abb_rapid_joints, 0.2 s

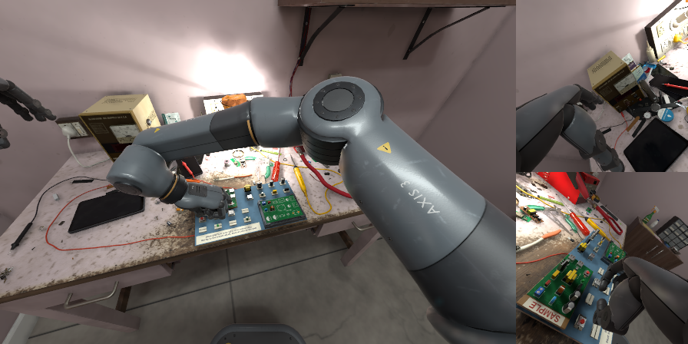R joints 113 7 -94 72 -77 107 -21, 404 122 56, 1 -1 -100, 21 -98 1, 5, tips 18 32 107, 25 61 109, 6 44 74, -13 40 66. L joints -15 93 49 109 87 -88 28, 468 500 284, -1 0 -100, -98 -21 1, 96, tips 17 13 122, 29 -106 123, 6 -107 125, -18 -107 121. Torso joints 464. Base. Head 0 43. Camera 133 0 465, 73 0 -68, 0 -100 0
T_ROB_R: MoveAbsJ [113.3,6.7,-94.3,72.0,-76.7,107.3,-21.2], vmax, fine, tool0;
T_ROB_R: g_MoveTo 4.6;
T_ROB_R: Set_thumb [17.6,31.6,107.2];
T_ROB_R: Set_index [25.2,61.2,108.9];
T_ROB_R: Set_middle [5.6,44.2,74.4];
T_ROB_R: Set_ring [-13.1,40.5,66.4];
T_ROB_L: MoveAbsJ [-15.5,93.0,48.6,108.9,87.3,-88.2,27.5], vmax, fine, tool0;
T_ROB_L: g_MoveTo 96.0;
T_ROB_L: Set_thumb [16.9,12.7,121.9];
T_ROB_L: Set_index [29.1,-106.0,123.5];
T_ROB_L: Set_middle [5.6,-106.9,124.6];
T_ROB_L: Set_ring [-18.0,-107.0,121.0];
Set_torso [464.4];
Set_base [0.0,0.0,0.0];
Set_head [0.0,43.0];

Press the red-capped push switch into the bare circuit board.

T_ROB_R: MoveAbsJ [111.8,0.0,-94.6,62.4,-74.3,108.5,-17.5], vmax, fine, tool0;
T_ROB_R: Set_thumb [17.7,31.5,107.2];
T_ROB_R: Set_index [24.9,60.8,108.8];
T_ROB_R: Set_middle [5.6,44.2,74.5];
T_ROB_R: Set_ring [-13.3,40.4,66.5];
Set_base [0.1,0.0,0.0];
